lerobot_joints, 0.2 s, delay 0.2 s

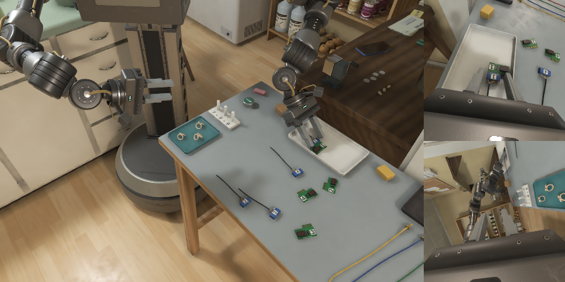R joints 71 -2 -66 62 -62 37 -53, 479 191 1023, -48 84 -25, 12 -22 -97, 32. L joints -10 77 -17 113 -33 -62 -51, 428 622 822, 50 53 -68, 72 -69 -1, 44. Torso joints 720. Camera 1165 385 1572, -68 -8 -73, -10 99 -1
{"right_j1.pos": 71.2, "right_j2.pos": -1.8, "right_j3.pos": -65.9, "right_j4.pos": 62.0, "right_j5.pos": -61.5, "right_j6.pos": 36.6, "right_j7.pos": -52.9, "right_grip.pos": 29, "left_j1.pos": -9.6, "left_j2.pos": 77.0, "left_j3.pos": -17.2, "left_j4.pos": 113.5, "left_j5.pos": -32.5, "left_j6.pos": -61.7, "left_j7.pos": -50.8, "left_grip.pos": 40, "t1.pos": 720.2}

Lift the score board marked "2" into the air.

{"right_j1.pos": 71.2, "right_j2.pos": -1.8, "right_j3.pos": -65.9, "right_j4.pos": 62.1, "right_j5.pos": -61.5, "right_j6.pos": 36.6, "right_j7.pos": -52.9, "right_grip.pos": 29, "left_j1.pos": -8.3, "left_j2.pos": 78.4, "left_j3.pos": -14.9, "left_j4.pos": 115.2, "left_j5.pos": -41.0, "left_j6.pos": -61.4, "left_j7.pos": -44.1, "left_grip.pos": 40, "t1.pos": 720.2}
